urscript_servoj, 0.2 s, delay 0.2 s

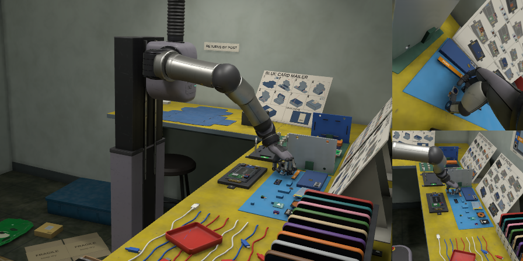R joints 89 16 53 96 44 66 -61, 501 1 6, 0 0 -100, 97 -26 0, 14, tips 14 21 90, 14 58 92, 6 37 63, -8 34 55. Torso joints 806. Base. Camera 831 -1435 515, -42 88 -24, 90 44 4
servoj([1.5608, 0.2738, 0.9273, 1.6816, 0.7618, 1.1461, -1.0649])
rq_move(211)
set_thumb([0.014, 0.021, 0.090])
set_index([0.014, 0.058, 0.092])
set_middle([0.006, 0.037, 0.063])
set_ring([-0.008, 0.034, 0.055])
set_torso([0.806])
set_base([0.000, 0.000, 0.0000])

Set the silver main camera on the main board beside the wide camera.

servoj([1.5580, 0.2733, 0.9255, 1.6799, 0.7582, 1.1444, -1.0624])
rq_move(228)
set_thumb([0.014, 0.025, 0.090])
set_index([0.015, 0.053, 0.092])
